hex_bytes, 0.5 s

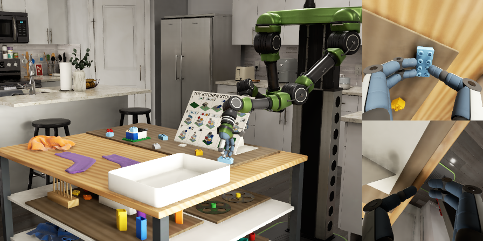R 342 456 2288, 0 100 0, 9 0 100, 21, tips 0 -19 129, 12 18 131, -12 18 131. L 200 503 1892, 0 100 0, -47 0 -88, 20, tips 0 19 129, 12 -18 131, -12 -18 131. Base. Camera 1410, 0 18 98, 100 0 0

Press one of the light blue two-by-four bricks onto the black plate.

800800800800800800D65800800800800800800800800800803806810800800800E938007CA80C8008457FE80083C7FD800800800
